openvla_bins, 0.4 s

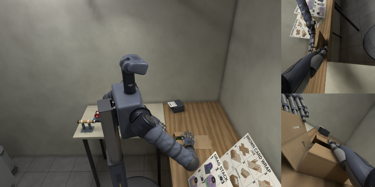R 363 418 1567, 4 48 87, 21 -86 47, 29, tips 56 103 75, 26 142 99, 4 154 102, -17 145 98, -40 123 85. L 136 308 1667, 33 64 69, -63 -40 67, 30, tips 56 -104 74, 27 -144 97, 5 -153 103, -19 -145 97, -40 -123 85. Base. Camera 1192, -6 -85 -52

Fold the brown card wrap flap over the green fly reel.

128 128 128 129 128 127 65 128 128 128 128 130 125 129 128 128 128 128 128 128 128 128 166 115 117 130 133 108 80 128 128 128 128 128 128 127 128 127 129 128 128 128 128 128 128 128 128
